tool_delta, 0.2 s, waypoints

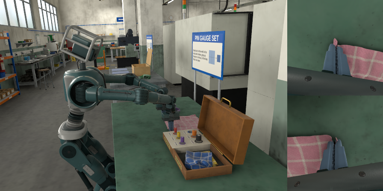R 156 621 1404, 1 100 1, -99 1 -17, 2. L 128 621 1632, 1 100 1, 99 -1 15, 2. Base. Camera 634, -1 26 97, 100 5 0

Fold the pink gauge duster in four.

R500501504499500500498 L501500504501500500498
